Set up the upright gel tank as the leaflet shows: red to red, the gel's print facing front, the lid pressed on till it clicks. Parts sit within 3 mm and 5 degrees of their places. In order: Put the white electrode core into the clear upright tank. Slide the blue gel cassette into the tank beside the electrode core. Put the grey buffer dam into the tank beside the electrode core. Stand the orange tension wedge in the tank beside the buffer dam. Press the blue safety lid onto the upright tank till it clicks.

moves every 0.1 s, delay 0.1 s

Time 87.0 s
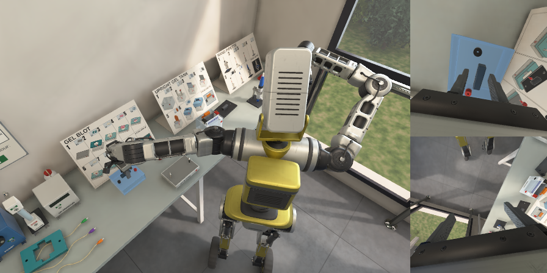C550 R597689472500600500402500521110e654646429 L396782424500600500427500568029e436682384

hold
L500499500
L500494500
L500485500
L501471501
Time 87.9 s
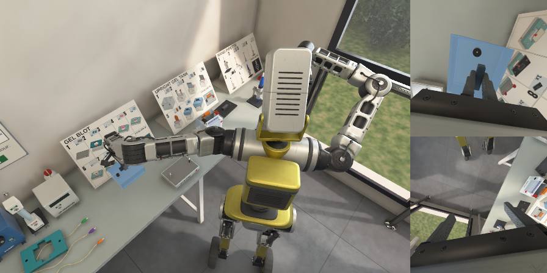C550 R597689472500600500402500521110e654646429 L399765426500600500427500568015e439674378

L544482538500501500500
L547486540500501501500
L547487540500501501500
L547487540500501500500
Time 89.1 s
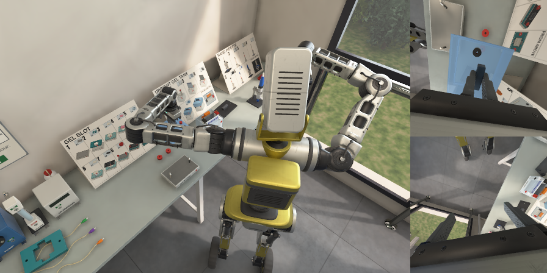C550 R597689472500600500402500521110e654646429 L458744477496600500430498572015e435680410

L547486540501501501500
L547486540
L547487541500502500500
L547487541e537513555
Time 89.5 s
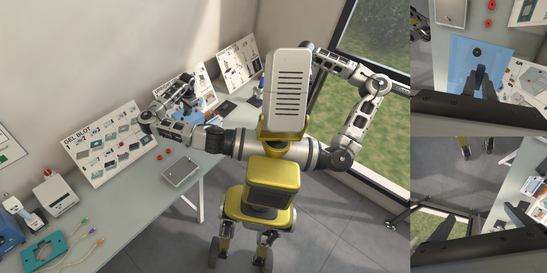C550 R597689472500600500402500521110e654646429 L478738495495600500431496572015e442694435

L547487539500501501500e540504550
L543491535501501501500e538497541
L537497531e534495532
L526506523501501500500
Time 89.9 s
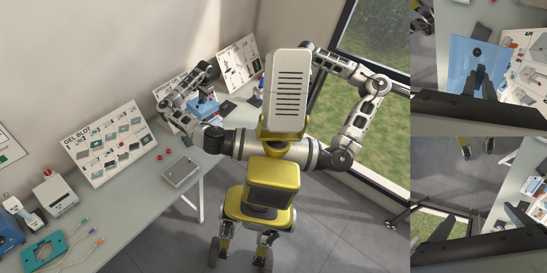C550 R597689472500600500402500521110e654646429 L498733512494600500433496574015e458697457

L516515514
L509521507
L505523504
L502522502
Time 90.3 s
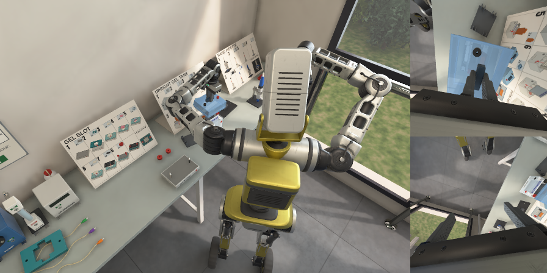C550 R597689472500600500402500521110e654646429 L506738519494600501433495574015e466698463

L500520500
L500512499
L500505500
L500501500
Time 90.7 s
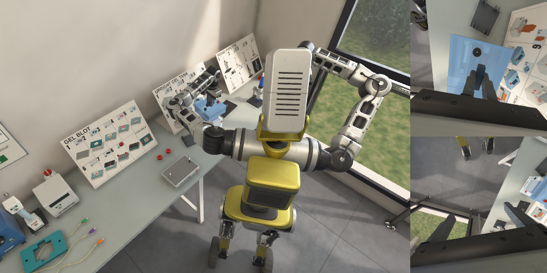C550 R597689472500600500402500521110e654646429 L507747520494600501433495574015e467701462

hold
hold
hold
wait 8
L500505499500501500500
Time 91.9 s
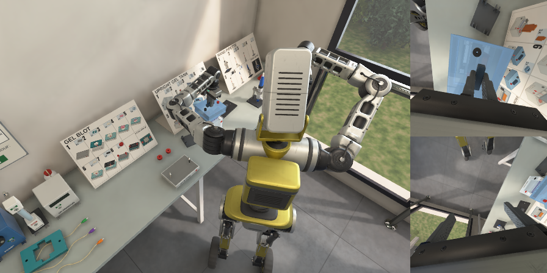C550 R597689472500600500402500521110e654646429 L507747520494600501433495574015e467701462

L500512497
L500518497
L500520499
L500518500
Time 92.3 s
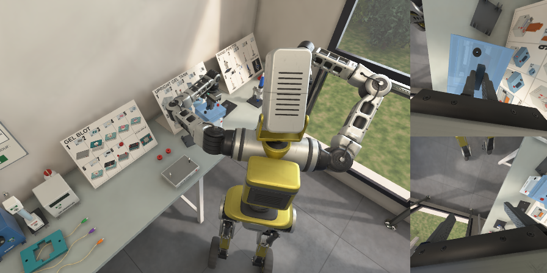C550 R597689472500600500402500521110e654646429 L507753519494600501434495575015e466703462

L500513501
L498507500
L497504500
L496506500499500499500
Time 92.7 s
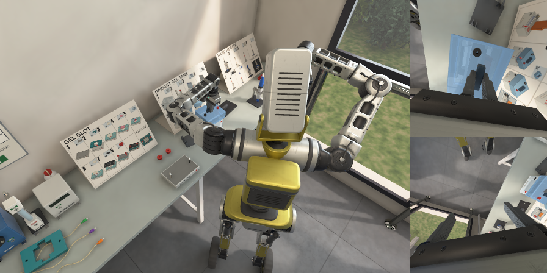C550 R597689472500600500402500521110e654646429 L506757519495600501434495575015e466705461

L496508499499500498500
L497509500499500497500
L499505500500500496500
hold
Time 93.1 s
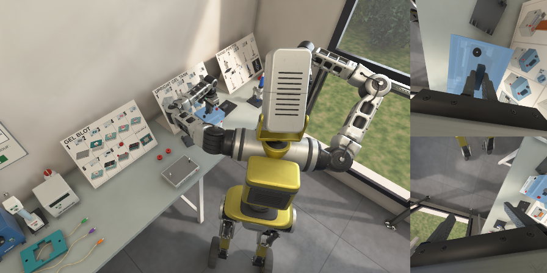C550 R597689472500600500402500521110e654647429 L505760519499600500434499575015e465706460

hold
hold
L500505500
L500509500
L500514500
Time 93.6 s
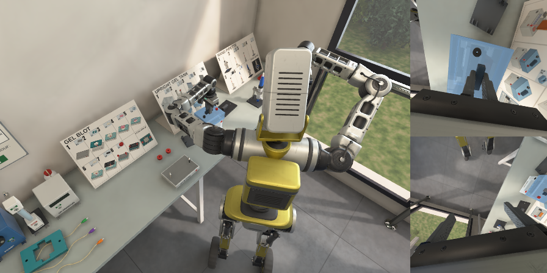C550 R597689472500600500402500521110e654646429 L505760519500600500434500575015e464707459

L500518500
L500522500
L500524499
L500525499
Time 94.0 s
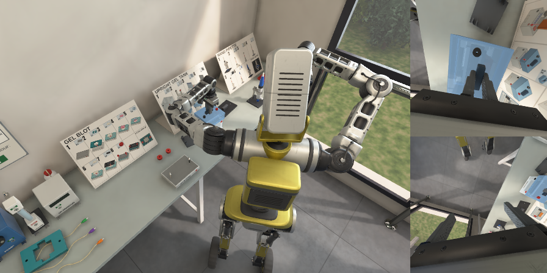C550 R598688471500600500402500521110e654646429 L505761519500600501434499575015e465707459

L500524499
L500521499
L500517499
L500511499
L500504500
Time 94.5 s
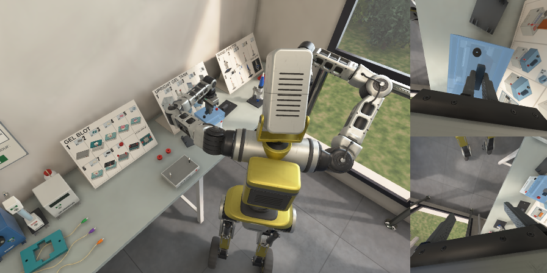C550 R598689471500600500402500521110e654647429 L505761519500600501434499575015e465707459

L500500500
L500497500
L500496500
hold
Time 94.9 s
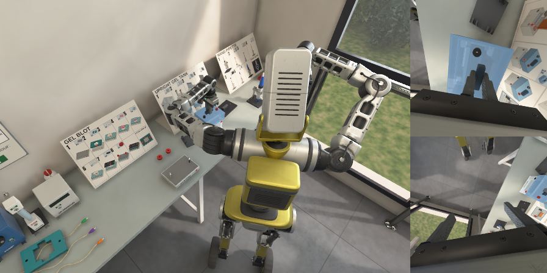C550 R597689472500600500402500521110e654647429 L505761519500600501434500575015e464707459

hold
L500496500500500500525
hold
hold
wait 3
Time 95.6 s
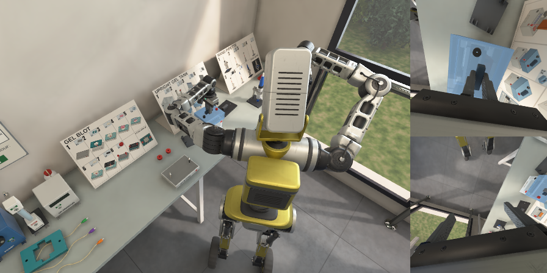C550 R597689472500600500402500521110e654646429 L505760519500600501434500575023e464707459

hold
hold
L500499499
L500492499
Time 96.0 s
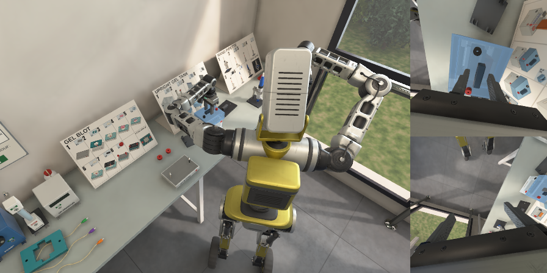C550 R597689472500600500402500521110e654646429 L505759519500600501434500575040e464707459

L500482498e498491501
L499471496e496486501
L497468486
L494471470
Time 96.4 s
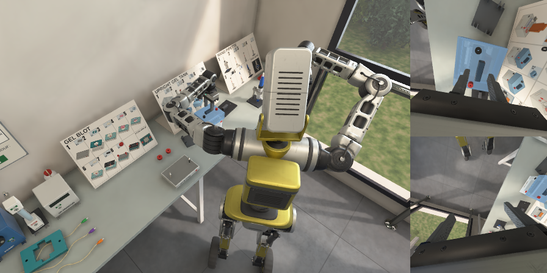C550 R597689472500600500402500521110e654646429 L505750518500600501434500575040e463703459

L491477461500500500530
L490482460
L493487467
L496492478
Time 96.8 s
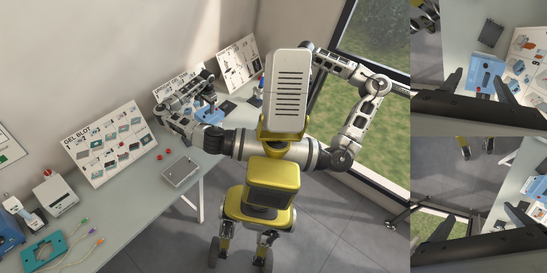C550 R597689472500600500402500521110e654646429 L501740502500600502434499575070e453699451

L498497488
L499499495499500500500
hold
hold
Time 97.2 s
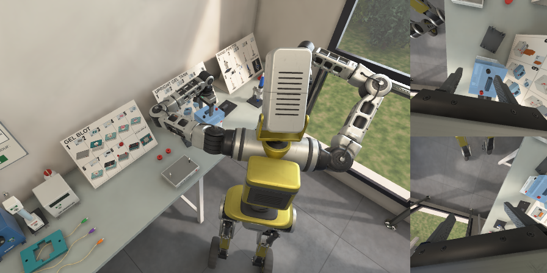C550 R597689472500600500402500521110e654646429 L500739497500600501434500575070e450698447

hold
hold
hold
hold
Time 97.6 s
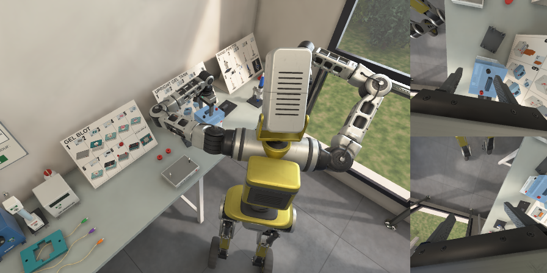C550 R597689472500600500402500521110e654646429 L501739497500600500434500575070e450698447

hold
hold
hold
hold
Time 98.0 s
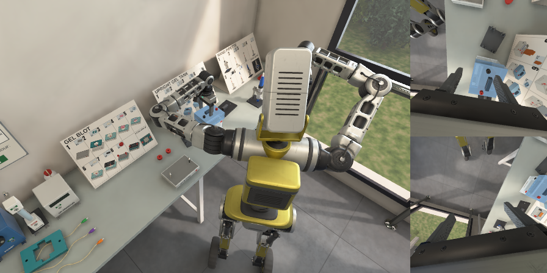C550 R597689472500600500402500521110e654646429 L501739497500600500434500575070e450698447

done
